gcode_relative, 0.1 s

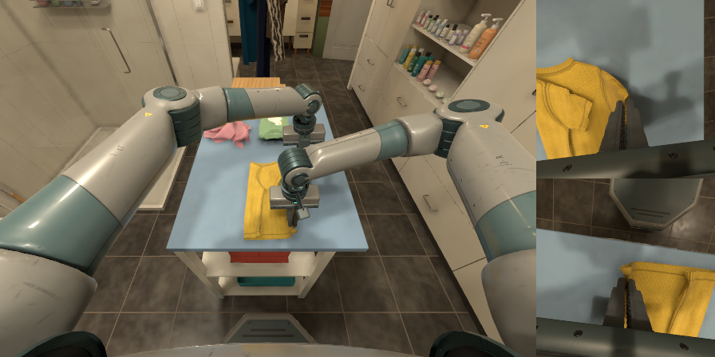R 449 -80 41, 0 -6 -100, 0 100 -6, 5. L 659 -124 83, 0 -7 -100, 0 -100 7, 5. Base. Head 0 50. Camera 134 -2 637, 64 0 -77, 0 -100 0

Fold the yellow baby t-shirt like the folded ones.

T1 G91 G1 X0.1 Y4.2 Z2.0 A-1.4 B0.0 C0.1 S6.3
T2 G91 G1 X-0.4 Y10.8 Z5.2 A-1.7 B-0.1 C0.0 S6.8
